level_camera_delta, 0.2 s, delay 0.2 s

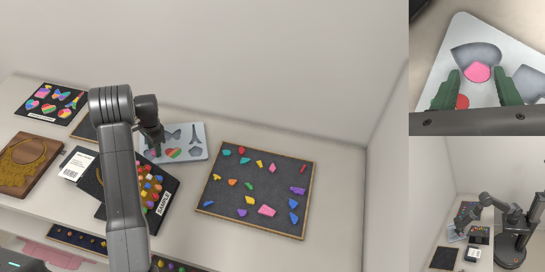R -206 1057 919, -1 100 0, -61 0 79, 43. Base. Camera 1084, -1 73 68, 100 2 0

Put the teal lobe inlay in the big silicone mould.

R507481500500504500499 B500500500
